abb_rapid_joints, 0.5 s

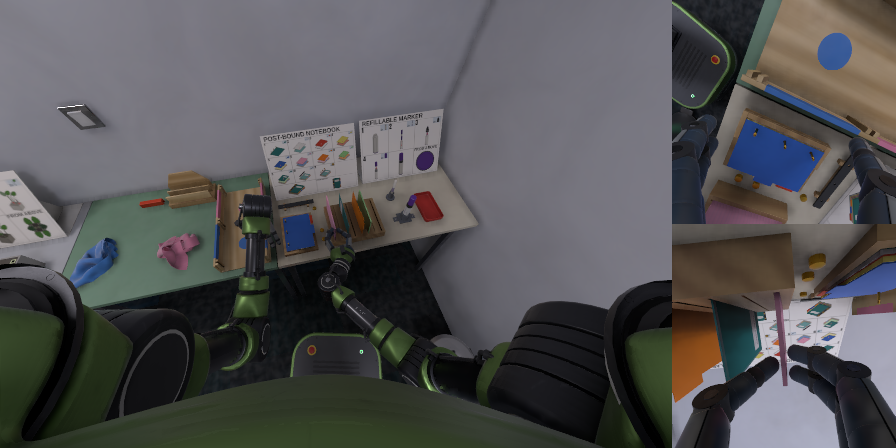R joints -47 -4 80 -86 -71 5, 543 16 868, 95 25 -18, -26 97 0, 8, tips 0 -13 145, 12 12 146, -12 12 146. L joints 3 4 109 -21 -78 -150, 532 279 901, 0 0 -100, 82 57 0, 126, tips 0 75 145, 12 -74 147, -12 -74 147. Torso joints 657. Base. Head 2 58. Camera 101 3 1648, 52 1 -85, 3 -100 0
T_ROB_R: MoveAbsJ [-47.0,-3.6,80.5,-86.2,-71.3,4.9], vmax, fine, tool0;
T_ROB_R: g_MoveTo 8.4;
T_ROB_R: Set_thumb [0.0,-13.5,145.3];
T_ROB_R: Set_index [11.5,12.1,146.2];
T_ROB_R: Set_middle [-11.5,12.0,146.1];
T_ROB_L: MoveAbsJ [2.5,3.7,109.1,-20.7,-78.1,-149.6], vmax, fine, tool0;
T_ROB_L: g_MoveTo 126.1;
T_ROB_L: Set_thumb [0.0,75.2,145.4];
T_ROB_L: Set_index [11.5,-74.1,146.5];
T_ROB_L: Set_middle [-11.5,-74.1,146.5];
Set_torso [657.0];
Set_base [0.0,0.0,0.0];
Set_head [1.5,58.3];

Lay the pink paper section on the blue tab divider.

T_ROB_R: g_MoveTo 0.0;
T_ROB_R: Set_thumb [0.0,13.4,132.5];
T_ROB_R: Set_index [11.5,-8.2,138.2];
T_ROB_R: Set_middle [-11.5,-7.8,137.9];
Set_base [-0.1,0.1,0.0];
